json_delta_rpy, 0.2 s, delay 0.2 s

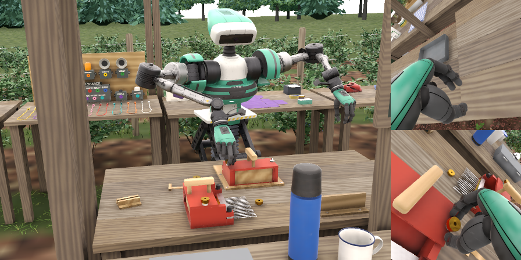R 511 -241 938, 0 -1 -100, 99 -13 0, 32, tips 15 23 124, 24 70 125, 6 70 125, -10 41 65, -22 39 58. L 431 378 1008, 0 1 -100, -100 -8 0, 32, tips 15 -23 124, 24 -70 126, 6 -70 125, -10 -40 66, -21 -39 59. Base. Camera 1879 -911 1505, -90 35 -28, 37 93 -3

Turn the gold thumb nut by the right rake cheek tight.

{"right": {"position": {"x": -0.1, "y": -0.7, "z": -0.4}, "rotation": {"roll": 0.1, "pitch": 0.2, "yaw": 15.0}}}
